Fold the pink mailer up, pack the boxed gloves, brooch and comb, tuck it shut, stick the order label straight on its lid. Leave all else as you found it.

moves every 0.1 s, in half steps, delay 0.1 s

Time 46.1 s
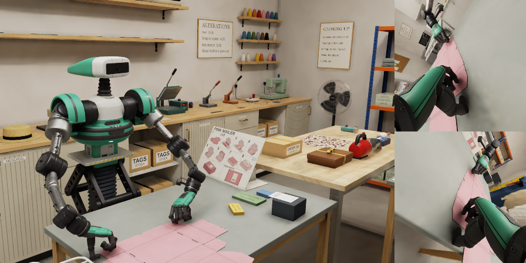C512 R422684563527596490569488571022t516521606i517573608m506544575r490541566l479539559e357618617 L487683629510596474569512571021t516478606i517427607m507457575r490460566l479461560e477626736

R513504511502500500500 L487506485
R513504511t501500501 L487506485t501501502
R513506513 L489506485
R511506513 L489506487
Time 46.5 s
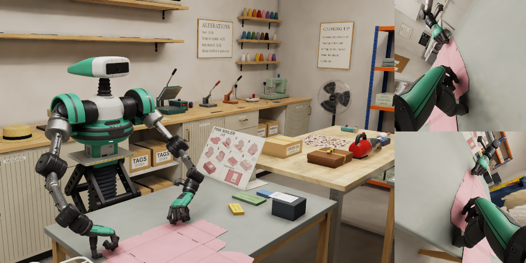C512 R424684564526596490569488571023t516520607i517573608m506544575r490541566l479539559e357620618 L485683627511596474569512571022t516479606i517427607m507457575r490460566l479461560e477626734

R509506509t501501500 L491506491
hold
Rt502503499 Lt500497500
Rt502504499
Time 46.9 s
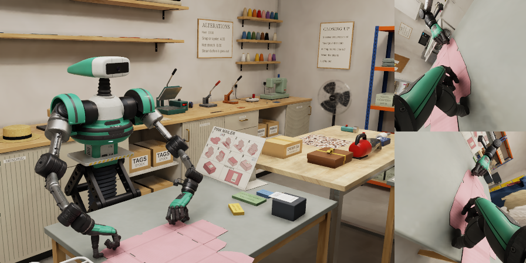C512 R424684565526596489570489571025t516518608i517573608m506544575r490541566l479539559e356620618 L484682626511596474569511571025t517482608i517427607m507457575r490460566l479461560e476626733

R507506505t502505499 Lt500496499
R507502505500500500500 L493504495500500500500t500495499
R507496507498500502500t502506498 L493498495502500498500
R507492507496500504500 L493494495504502496500t500494499
R507488507496498504500t501507497 L493488495504502496500
